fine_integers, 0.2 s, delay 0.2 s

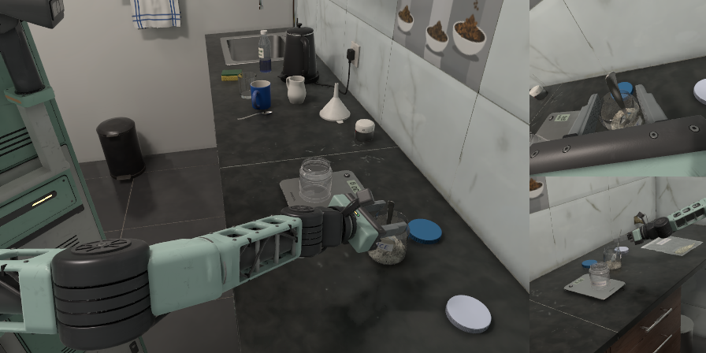R 718 547 134, 40 87 -29, 87 -46 -17, 54. Camera 895 -84 659, -51 65 -56, 81 59 -4
71750,54680,13437,-18248,-9592,-12171,5444

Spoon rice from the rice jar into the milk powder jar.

72276,54266,14172,-20955,-5684,-14798,5444
